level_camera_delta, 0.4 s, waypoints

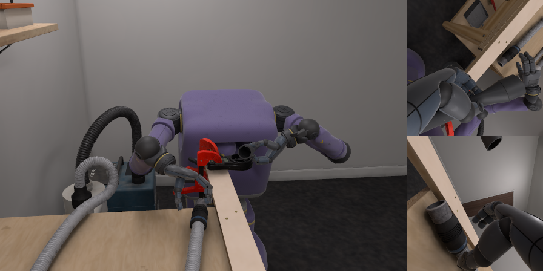R -22 517 819, 21 79 -57, 95 -30 -6, 65, tips 17 0 105, 26 80 107, 7 80 107. L 163 451 1035, -98 -21 -6, 20 -97 17, 8, tips 16 -29 105, 26 -53 106, 7 -53 106. Camera 1491, 0 36 93, 100 -1 0

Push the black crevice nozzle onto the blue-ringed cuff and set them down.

R509531479501501499493t500507501i500496500m500498500 L500500500500500500492t507462477i500528482m500517492
